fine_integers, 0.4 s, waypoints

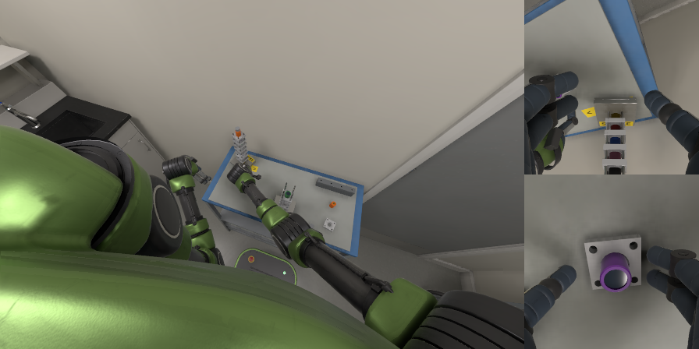R 464 252 39, -3 -2 -100, -99 -17 4, 62, tips 0 -40 145, 12 38 146, -12 38 147. L 384 433 183, 26 -16 -95, 50 86 0, 58, tips 0 38 145, 12 -37 146, -12 -37 147. Base. Camera 95 25 910, 46 17 -87, 34 -94 0
46426,25199,3944,23693,-20047,-176,6155,0,-4023,14525,1151,3836,14648,-1151,3849,14683,38379,43267,18295,7386,27427,-1208,5774,0,3792,14535,1151,-3662,14624,-1152,-3721,14652,0,0,0

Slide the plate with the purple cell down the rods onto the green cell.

46070,25014,2559,23869,-20379,-22,6196,0,-4055,14551,1151,3882,14668,-1151,3891,14686,38377,43266,18295,7387,27428,-1199,5803,0,3819,14538,1151,-3673,14617,-1152,-3700,14623,-1,-1,-2
